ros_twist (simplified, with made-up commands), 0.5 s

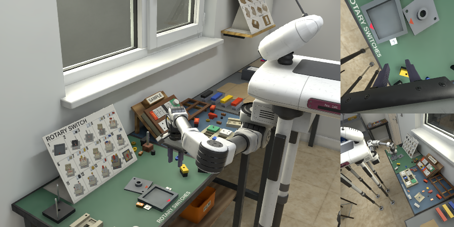R 539 100 120, 0 0 -100, 98 -18 0, 42. Base. Camera -72 1303 971, 43 -80 -42, -88 -48 3

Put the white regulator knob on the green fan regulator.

twist: {linear: {x: -0.015, y: 0.235, z: 0.000}, angular: {x: -0.01, y: 0.00, z: -0.04}}
gripper: {position: 0.042}
cmd_vel: {linear: {x: 0.000, y: 0.000}, angular: {z: 0.000}}
